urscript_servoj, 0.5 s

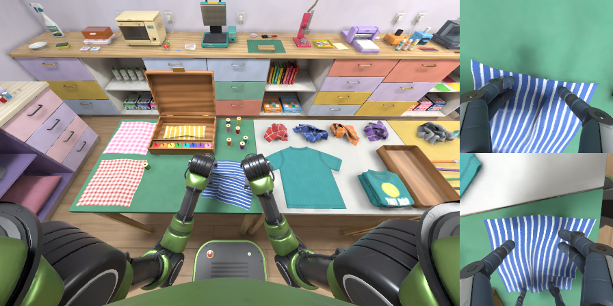R joints -27 -3 132 -20 -93 -155, 429 -89 864, 0 0 -100, -99 10 0, 69, tips 0 -44 145, 12 42 147, -12 42 147. L joints -22 -3 123 -13 -82 -163, 462 96 819, 0 0 -100, 100 -3 0, 68, tips 0 43 146, 12 -42 147, -12 -42 147. Torso joints 538. Base. Head 0 55. Camera 104 0 1533, 57 0 -82, 0 -100 0
servoj([-0.4637, -0.0528, 2.2982, -0.3523, -1.6226, -2.7042]) # right
rq_move(116) # right
set_thumb([0.000, -0.044, 0.145]) # right
set_index([0.012, 0.042, 0.147]) # right
set_middle([-0.012, 0.042, 0.147]) # right
servoj([-0.3763, -0.0537, 2.1522, -0.2216, -1.4299, -2.8434]) # left
rq_move(117) # left
set_thumb([0.000, 0.043, 0.146]) # left
set_index([0.012, -0.042, 0.147]) # left
set_middle([-0.012, -0.042, 0.147]) # left
set_torso([0.538])
set_base([0.000, 0.000, 0.0000])
set_head([-0.0016, 0.9615])

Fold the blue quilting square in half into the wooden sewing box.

set_thumb([0.000, -0.043, 0.145]) # right
set_middle([-0.012, 0.043, 0.146]) # right
servoj([-0.3766, -0.0588, 2.1457, -0.2221, -1.4190, -2.8402]) # left
rq_move(91) # left
set_thumb([0.000, 0.053, 0.146]) # left
set_index([0.012, -0.053, 0.146]) # left
set_middle([-0.012, -0.051, 0.147]) # left
set_base([0.000, 0.000, -0.0003])
set_head([-0.0025, 0.9602])
